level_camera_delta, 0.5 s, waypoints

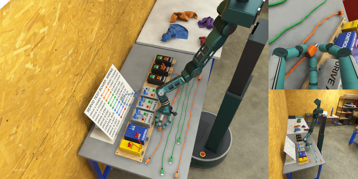R 107 1530 886, -31 67 -68, -92 -38 5, 31, tips 0 -24 152, 21 12 152, -21 12 152. Base. Camera 1556, -4 78 62, 100 5 0

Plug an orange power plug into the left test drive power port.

R498507497500501500486t500507499i491495498m509495498 B500500500
